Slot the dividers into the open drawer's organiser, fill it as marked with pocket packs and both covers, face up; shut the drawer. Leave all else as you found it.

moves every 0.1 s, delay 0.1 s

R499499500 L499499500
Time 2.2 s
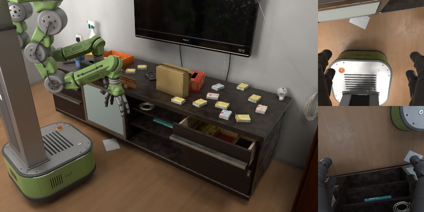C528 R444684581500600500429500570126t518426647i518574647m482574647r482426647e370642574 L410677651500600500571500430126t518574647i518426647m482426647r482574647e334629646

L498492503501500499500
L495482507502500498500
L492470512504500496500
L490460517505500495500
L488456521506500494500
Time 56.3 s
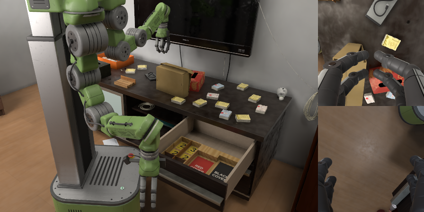C528 R495684431500600500507500600126t518426647i518574647m482574647r482426647e444641485 L500639694501600499557500582008t519512646i518488646m482488646r482512646e466601629

L441522511501498501500
L442526507
L444530503
L445532500
L445534498
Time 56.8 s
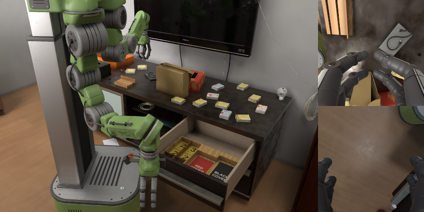C528 R495684431500600500507500600126t518426647i518574647m482574647r482426647e444641485 L469654698501600499555500583008t519512646i518488646m482488646r482512646e453611625

L446533498
L450531499
L456527499
L466521499501499501500
L476514499
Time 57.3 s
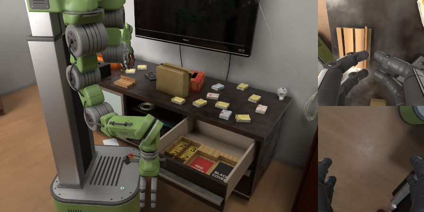C528 R495684431500600500507500600126t518426647i518574647m482574647r482426647e444641485 L444670697501600500555500584008t519512646i518488646m482488646r482512646e445619622

L487507499
hold
hold
hold
hold
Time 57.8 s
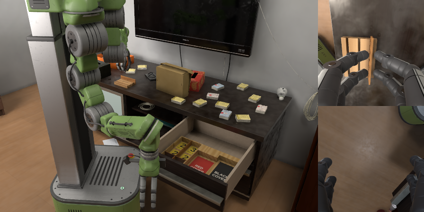C528 R495684431500600500507500600126t518426647i518574647m482574647r482426647e444641485 L440671697500600500555500584008t519512646i518488646m482488646r482512646e444620621

hold
L500500499
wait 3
L506506496500501500500
L511513493500502500500
L512517492500503500500
L510517494
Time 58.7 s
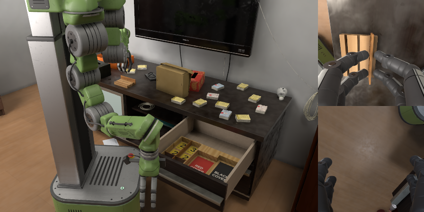C528 R495684431500600500507500600126t518426647i518574647m482574647r482426647e444641485 L444676695500600500557500582008t519512646i518488646m482488646r482512646e445622619

L507517495500501500500
L504514497
L501513499
L500512499
L500507499
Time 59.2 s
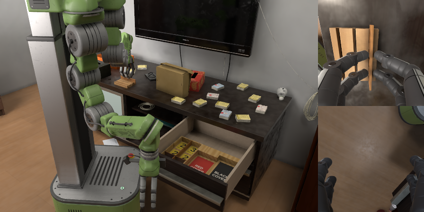C528 R495684431500600500507500600126t518426647i518574647m482574647r482426647e444641485 L446684694500600500558500582008t519512646i518488646m482488646r482512646e446626617

L499502499
hold
hold
Lt500498500i500502500m500502500r500498500
Lt500496500i500504500m500504500r500496500
Li500504500m500504500r500495500
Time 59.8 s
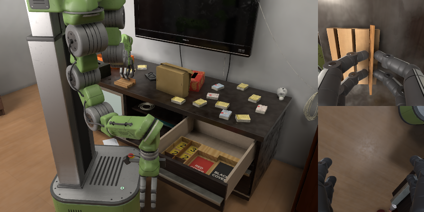C528 R495684431500600500507500600126t518426647i518574647m482574647r482426647e444641485 L446685693500600500558500582006t519511646i518489646m482489646r482511646e446626616

Lt500496500i500504500m500504500r500495500
Lt500501500i500501500m500501500r500499500
Lt500492496i500513494m500513494r500487494
Lt500483491i500526485m500525485r500475485
Lt500477487i500533479m500533479r500467478
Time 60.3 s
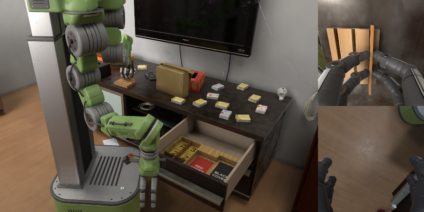C528 R495684431500600500507500600126t518426647i518574647m482574647r482426647e444641485 L446685693500600500558500582000t519508646i518493646m482493646r482507646e446626616

Lm500531480
hold
Lr500469480
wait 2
L501486500
L506472501
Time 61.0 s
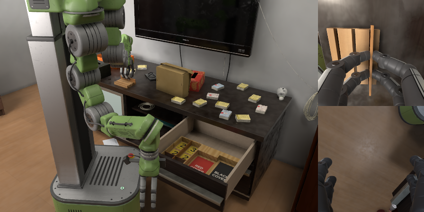C528 R495684431500600500507500600126t518426647i518574647m482574647r482426647e444641485 L446683693500600500557500582000t519507645i518493646m482493645r482507646e446626617

L520464505
L537463509
L554468514
L564474517499500499500
L568477518
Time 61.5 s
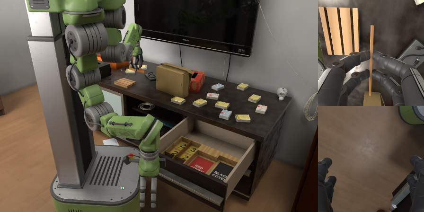C528 R495684431500600500507500600126t518426647i518574647m482574647r482426647e444641485 L469666699500600500558500582000t519507645i518493646m482493645r482507646e453618625

L569477518
L569477516
L569476514500501498500
L569474511
L569473506500501498500
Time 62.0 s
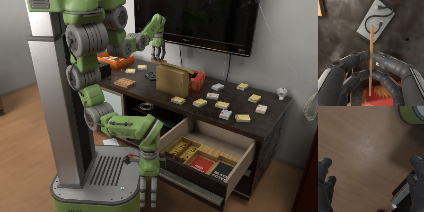C528 R495684431500600500507500600126t518426647i518574647m482574647r482426647e444641485 L507653707501600498558501581000t519507645i518493646m482493645r482507646e472605640

L567471496500504498500
L565470485500506497500
L560474470500506497500
L555480458499505498500
L548488447
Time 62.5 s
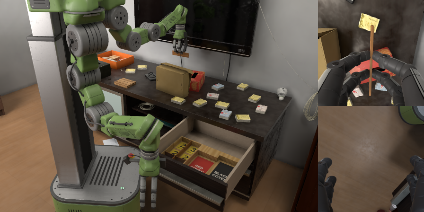C528 R495684431500600500507500600126t518426647i518574647m482574647r482426647e444641485 L541640695503600497565500576000t519507645i518493646m482493645r482507646e490594640

L543493441500499499500
L538500436501498500500
L535502434
L533504434500499501500
L533504434
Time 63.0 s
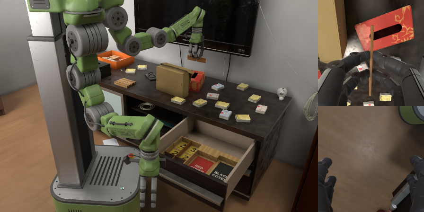C528 R495684431500600500507500600126t518426647i518574647m482574647r482426647e444641485 L562640661503600498564500577000t519507645i518493646m482493645r482507646e498600622

L533504434500498500500
L533504434500498500500
L533504434
L532505434499499500500
L528509433500498500500
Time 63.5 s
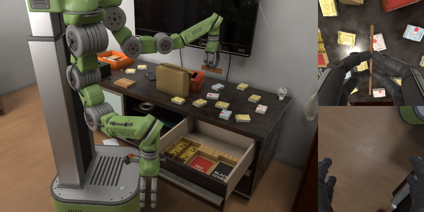C528 R495684431500600500507500600126t518426647i518574647m482574647r482426647e444641485 L580643624502600499562500579000t519507645i518494646m482493645r482507646e508602605

L521515432500498500500
L507525434500498500500
L492534439
L476543448
L466547457
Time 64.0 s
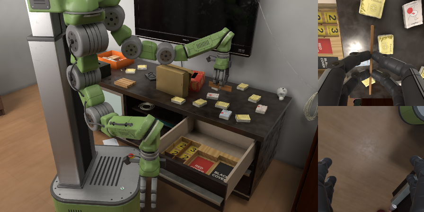C528 R495684431500600500507500600126t518426647i518574647m482574647r482426647e443641485 L581658590501600500560499580000t519507645i518494646m482493645r482507646e505615589

L460550463499499500500
L458550465
L457550466500500501500
L457551466500500501500
L457551466
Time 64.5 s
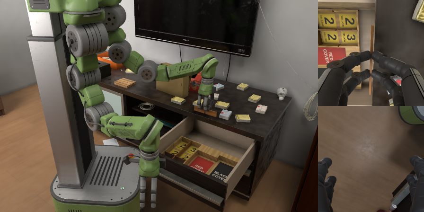C528 R495684431500600500507500600126t518426647i518574647m482574647r482426647e444641485 L558686571501600500559500581000t519507645i518494646m482493645r482507646e482635582

L458549467500499500500
L460547468
L464542472
L472534479
L481526485499499500500
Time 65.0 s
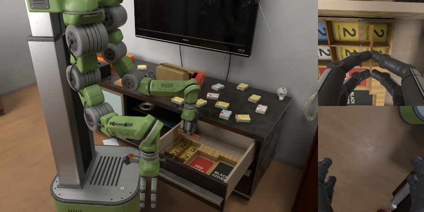C528 R495684431500600500507500600126t518426647i518574647m482574647r482426647e444641485 L539710555501600501558499581000t519507645i518494646m482493645r482507646e466644581

L488520491
L494515495
L498512498
L499510500
L499507501
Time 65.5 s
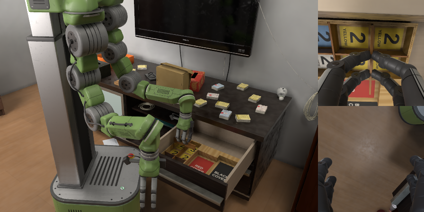C528 R495684431500600500507500600126t518426647i518574647m482574647r482426647e444641485 L535719552500600500558500582000t519507645i518494646m482493645r482507646e464645581

L500505500
hold
hold
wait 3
L499500501
hold
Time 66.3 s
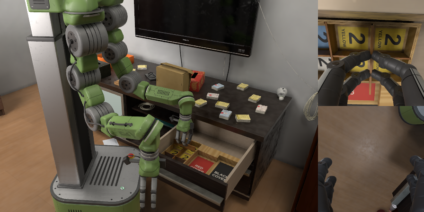C528 R495684431500600500507500600126t518426647i518574647m482574647r482426647e444641485 L535720552500600500558500582000t519507645i518494646m482493645r482507646e464645581

L499499501
hold
Li500531479m500530482
L500500500
L500501500
L500503501
L500503501
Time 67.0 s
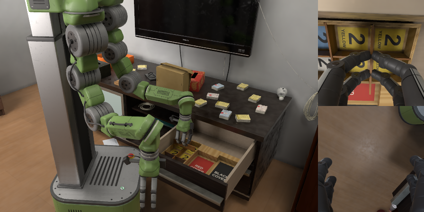C528 R495684431500600500507500600126t518426647i518574647m482574647r482426647e444641485 L535721553500600500558500582000t519507645i518494645m482493645r482507646e464645581

L500503500
L499502500
L499502501
L500502500
L501502500
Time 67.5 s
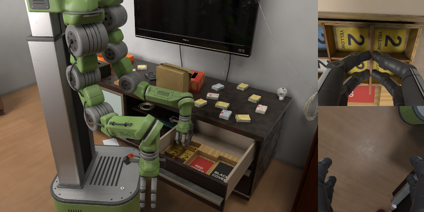C528 R495684431500600500507500600126t518426647i518574647m482574647r482426647e444641485 L535722553500600500558500582000t519507645i518494645m482493645r482507646e464645581

L500502500
hold
hold
L500500500
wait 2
L500503500
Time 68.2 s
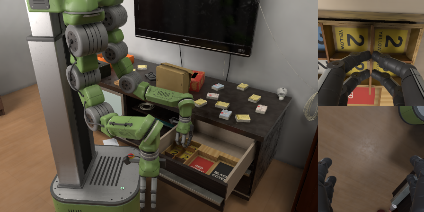C528 R495684431500600500507500600126t518426647i518574647m482574647r482426647e444641485 L535723553500600500558500582000t519507645i518494645m482493645r482507646e464645581

L500506500
L500507500
L500506500
L500506500
L499507500
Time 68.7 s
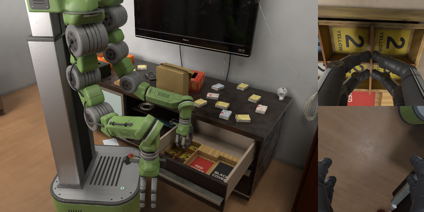C528 R495684431500600500507500600126t518426647i518574647m482574647r482426647e444641485 L535727553500600500558500582000t519507645i518494645m482493645r482507646e465645580

L499507500
L500506500
L500503501
hold
hold
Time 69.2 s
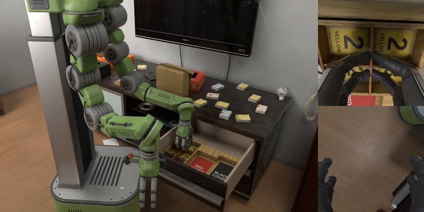C528 R495684431500600500507500600126t518426647i518574647m482574647r482426647e444641485 L535729553500600500558500582000t519507645i518494645m482493645r482507646e466645580

Lt500483491i500524486m500523487r500476486
Lt500494497i500509496m500508496r500491496
Lt500501500i500499500m500499500r500501500
Lt500501500r500501500
Lt500502500i500499500m500499500r500502500
Lt500502500i500499500m500499500r500502500
Lt500504500i500497500m500497500r500503500
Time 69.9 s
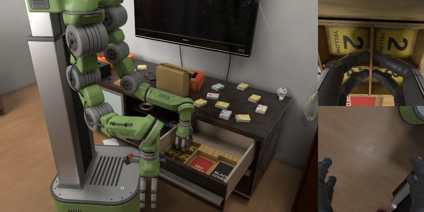C528 R495684431500600500507500600126t518426647i518574647m482574647r482426647e444641485 L535729553500600500558500582004t519510646i518491646m482490646r482510646e466645580

L499500500t500502500m500497500
Li500497500m500497500r500503500
Lt500501500i500497500m500497500r500503500
L500497501t500502501
L500486501i500498501m500498501
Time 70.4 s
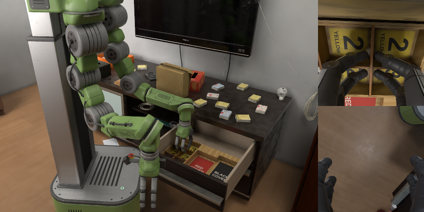C528 R495684431500600500507500600126t518426647i518574647m482574647r482426647e444641485 L535728553500600500558500582011t519514646i518486646m482486646r482514646e466645580

L500475500
L499471500t500501500
L499474500r500501501
L500485500
L500495500
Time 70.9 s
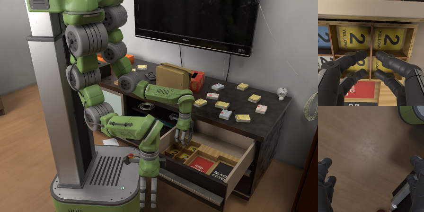C528 R495684431500600500507500600126t518426647i518574647m482574647r482426647e444641485 L535717553501600500558500582014t519515647i518485647m482485647r482515647e463645581

hold
hold
L500487501t500505500i500494500m500495500r500505500
L500473501t500511500i500489500m500489500r500511500
L500459500t500515500i500484500m500484500r500515500
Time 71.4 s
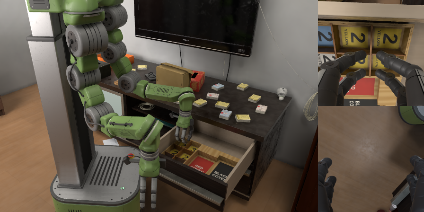C528 R495684431500600500507500600126t518426647i518574647m482574647r482426647e444641485 L535709553501600500558500582029t519523647i518478647m482478647r482522647e463644581

L500450502500502501500t500517500i500482500m500482500r500518500
Re500501500 L505447510500508501500t500517500i500482500m500482500r500518500e507486500
L509448520500514501500t500518500i500482500m500482500r500519500
L514453531500523501500t500518500i500482500m500482500r500519500
L518458540501530501500t500517500i500481499m500482499r500518499
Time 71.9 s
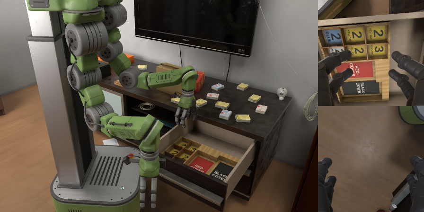C528 R495684431500600500507500600126t518426647i518574647m482574647r482426647e444641485 L539685561500600499573500568079t519548647i518453647m482453647r482547648e466638582

L520461545501532500500t500517500i500481499m500482499r500518499
L520462547501531500500t500518499i500482499m500482499r500517499
L519464549501527500500t500511500m500488500
L519465551500521500500
L518467552500513500500
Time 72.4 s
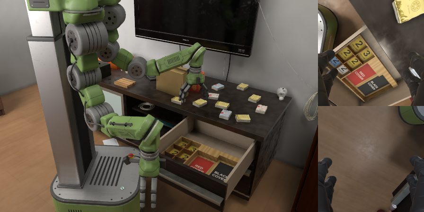C528 R495684431500600500507500600126t518426647i518574647m482574647r482426647e444641485 L551663589500600499598500521124t519570647i518430646m482430647r482569646e476625588

L517469553500506500500
L516470554500503500500
L515471554500502499500
L515471554499502499500
L515472555499503500500
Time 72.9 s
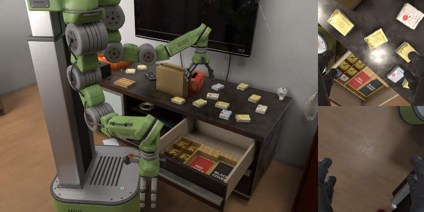C528 R495684431500600500507500600126t518426647i518574647m482574647r482426647e444641485 L559649615500600497599501515125t519570647i518430646m482430647r482570646e488610599

L515473554500505499500
L513475550500508499500
L510479542501515499500
L506485534501521499500
L502495532501524499500
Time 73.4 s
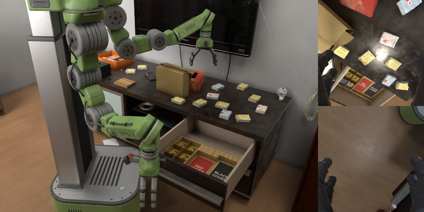C528 R495684431500600500507500600126t518426647i518574647m482574647r482426647e444641485 L566637640499600496600501493125t519570647i518430646m482430647r482570646e498596612

L499505534502524499500
L496515541502517499500
L494523548502508499500
L493528552502503499500
L492530552501502499500
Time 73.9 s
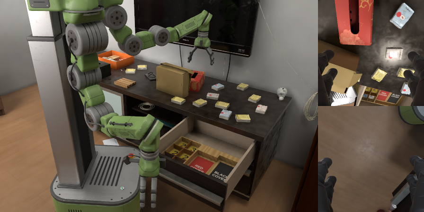C528 R495684431500600500507500600126t518426647i518574647m482574647r482426647e444641485 L564646664499600499594501467125t519570647i518430646m482430647r482570646e501596623

Re500501500 L492529548501501499500e502495526
L493525542502500499500
L495519532502500499500
L496513523
L498507512
